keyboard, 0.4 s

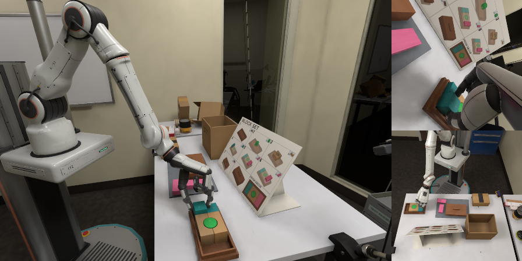R -5 482 564, 9 89 -45, 98 0 20, 24, tips 22 36 176, 21 98 178, 9 64 89, -15 61 80, -31 59 73. Camera 1295, -1 34 94, 100 4 0

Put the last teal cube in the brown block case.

> z6 thumb 0 -6 0 index 0 3 0 middle 0 -1 3 ring 0 -1 2 little 0 0 1
